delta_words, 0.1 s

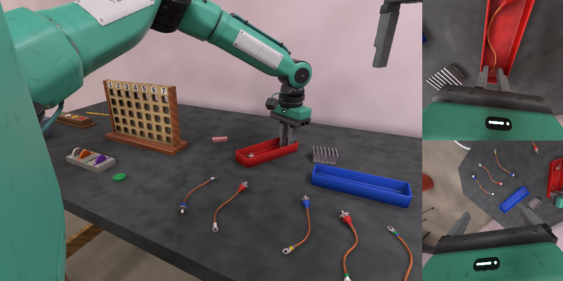R 280 52 345, 0 100 0, -43 0 90, 110. L 218 329 696, 0 100 0, -51 0 86, 21. Camera 349, -1 41 91, 100 3 0

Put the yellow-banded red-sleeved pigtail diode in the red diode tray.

R right 0 tipaway 0 L left 1 up 20 tipaway 0
